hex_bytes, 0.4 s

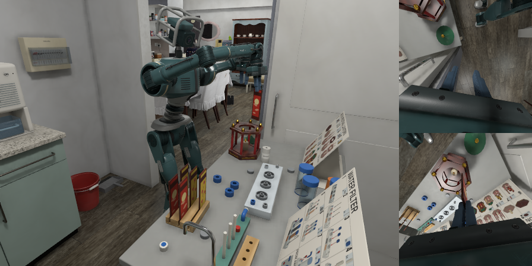R 318 244 1258, 11 98 -18, 84 0 54, 4. L 294 254 1550, 0 100 0, -55 0 84, 36. Base. Camera 1436, 0 37 93, 100 -1 0

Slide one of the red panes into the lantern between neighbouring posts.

88F8929087F88117D2FFF800800800800800800ACC800800800
